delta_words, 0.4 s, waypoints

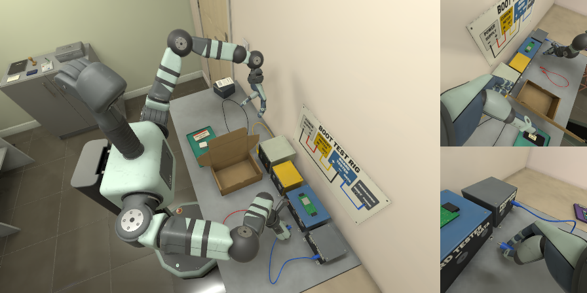R 199 984 251, 42 84 34, 33 21 -92, 3, tips 13 28 105, 14 49 106, 6 37 57, -9 35 51. L 69 662 664, -57 67 -47, -81 -57 16, 81, tips 13 10 103, 18 -89 104, 3 -89 105, -11 -90 102. Base. Camera 1034, -8 81 59, 100 10 0

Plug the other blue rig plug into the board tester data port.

R right 20 down 1 away 7 tipaway 0 close 3t501505499i501495499m500500500r500500500 L right 0 B500500500
